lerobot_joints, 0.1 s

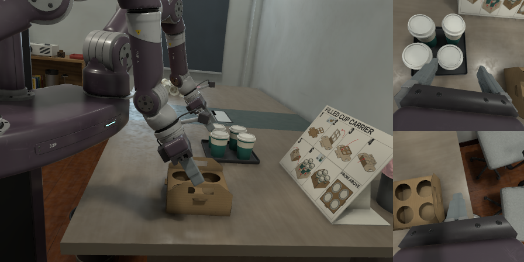R joints -60 47 2 121 52 -26 160, 347 149 153, 51 19 -84, 42 -90 6, 0. L joints 87 47 21 89 79 38 38, 222 643 145, 61 17 -77, 28 -96 1, 94. Torso joints 744. Base. Camera 549 -488 493, -31 90 -31, 93 35 10
{"right_j1.pos": -59.7, "right_j2.pos": 47.3, "right_j3.pos": 2.2, "right_j4.pos": 120.6, "right_j5.pos": 51.7, "right_j6.pos": -26.2, "right_j7.pos": 160.1, "right_grip.pos": 0, "left_j1.pos": 86.5, "left_j2.pos": 46.5, "left_j3.pos": 21.5, "left_j4.pos": 88.5, "left_j5.pos": 79.2, "left_j6.pos": 37.7, "left_j7.pos": 38.4, "left_grip.pos": 100, "t1.pos": 743.7, "forward.pos": 0.0, "left.pos": 0.0, "turn_left.pos": 0.0}

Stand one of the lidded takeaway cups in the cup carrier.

{"right_j1.pos": -59.7, "right_j2.pos": 47.2, "right_j3.pos": 2.3, "right_j4.pos": 120.7, "right_j5.pos": 51.6, "right_j6.pos": -26.3, "right_j7.pos": 160.2, "right_grip.pos": 0, "left_j1.pos": 85.9, "left_j2.pos": 52.5, "left_j3.pos": 16.6, "left_j4.pos": 81.9, "left_j5.pos": 72.5, "left_j6.pos": 39.3, "left_j7.pos": 46.2, "left_grip.pos": 100, "t1.pos": 743.7, "forward.pos": -0.1, "left.pos": 0.0, "turn_left.pos": 0.0}
